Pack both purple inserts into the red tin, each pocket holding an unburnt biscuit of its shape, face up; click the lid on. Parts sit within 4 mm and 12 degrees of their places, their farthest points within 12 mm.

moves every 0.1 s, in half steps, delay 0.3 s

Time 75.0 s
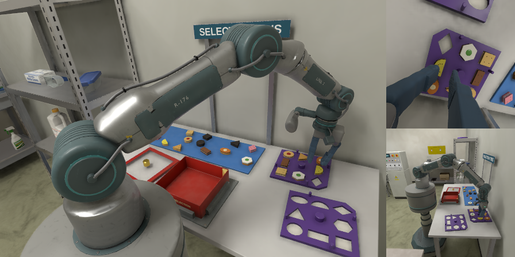C528 R589638429489599506412487547026e522523390

R413498564502472499500
R414500564502472499500
R415500562500472500500
R417502563500474500500
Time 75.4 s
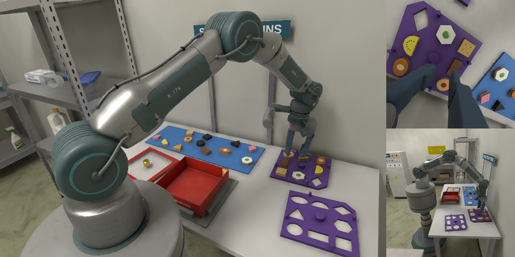C528 R571637443489599503404489527033e514517399

R422506559500476500500
R429504552502478500500
R444504540502482500500
R461502527502488500500
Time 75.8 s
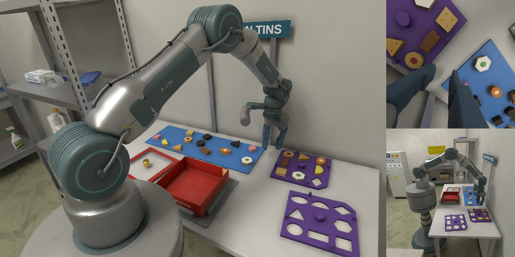C528 R553638457489599500401489507033e505513408

R478500516500492500500
R488498508
hold
hold
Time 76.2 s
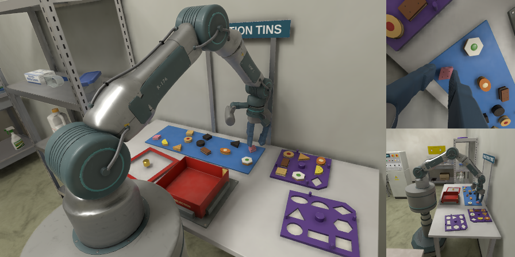C528 R541639467490599499401490493033e498513414

hold
R498504498
R496512498
R496520498
